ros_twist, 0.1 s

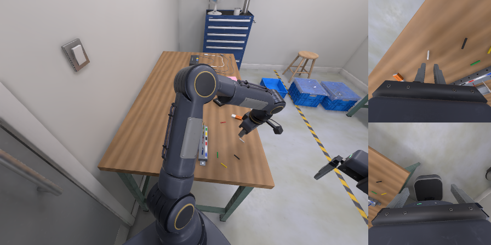R 444 -49 991, 0 0 -100, 0 -100 0, 110. L 508 294 859, 1 22 -98, -100 -4 -2, 20. Camera 19 68 1397, 39 58 -71, 83 -56 0

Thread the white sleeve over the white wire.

right_twist: {linear: {x: 0.000, y: 0.000, z: 0.000}, angular: {x: 0.00, y: 0.00, z: 0.00}}
right_gripper: {position: 0.110}
left_twist: {linear: {x: 0.014, y: -0.001, z: -0.056}, angular: {x: 0.03, y: 0.03, z: -0.04}}
left_gripper: {position: 0.020}
